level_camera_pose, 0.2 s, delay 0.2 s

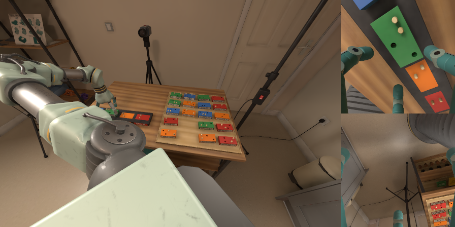R 380 282 -119, 0 100 0, -57 0 82, 142, tips 0 -82 147, 71 41 147, -71 41 147. L -379 501 527, 0 100 0, 16 0 99, 81, tips 0 50 147, 41 -24 146, -41 -24 147. Base. Head 55 45. Camera 577, 0 71 71, 100 0 0
R595570220500600500443500582142t500500500i500500500m500500500 L405625382500600500516500599081t500500500i500500500m500500500 B500500500 E500500

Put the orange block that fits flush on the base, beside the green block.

L434623371500600500514500599086t500501500i503498500m497498500
